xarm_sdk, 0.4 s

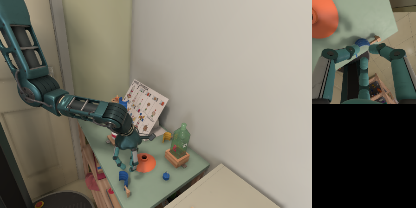R 411 -181 104, 1 -20 -98, -71 -69 13, 22, tips 0 -19 153, 17 10 153, -17 10 153. Base. Camera 306 -601 587, 37 82 -43, 93 -36 11
arm.set_servo_cartesian([411.1, -180.6, 103.6, 172.3, -8.5, -44.5])
arm.set_gripper_position(128)
arm.move_thumb(0.0, -18.8, 152.8)
arm.move_index(17.0, 9.8, 152.5)
arm.move_middle(-17.2, 9.9, 152.7)
base.move(0.0, 0.0, 0.0)

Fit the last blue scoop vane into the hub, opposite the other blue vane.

arm.set_servo_cartesian([410.5, -188.3, 91.7, 169.6, -6.1, -45.9])
arm.set_gripper_position(131)
arm.move_index(17.3, 9.6, 152.5)
arm.move_middle(-17.1, 10.5, 152.1)
